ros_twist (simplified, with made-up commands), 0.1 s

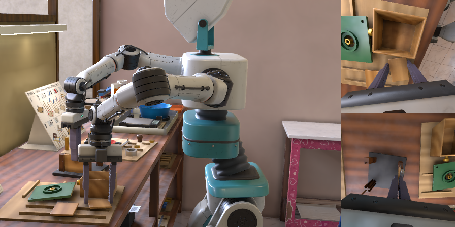R 519 10 74, 0 0 -100, 24 97 0, 4. L 394 291 25, 1 11 -99, -97 -26 -4, 63. Base. Camera 180 1709 573, 0 -98 -19, -100 -1 3

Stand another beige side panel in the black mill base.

right_twist: {linear: {x: 0.000, y: 0.000, z: 0.000}, angular: {x: 0.00, y: 0.00, z: 0.00}}
right_gripper: {position: 0.022}
left_twist: {linear: {x: 0.000, y: 0.000, z: 0.000}, angular: {x: 0.00, y: 0.00, z: 0.00}}
left_gripper: {position: 0.050}
cmd_vel: {linear: {x: 0.000, y: 0.000}, angular: {z: 0.00}}
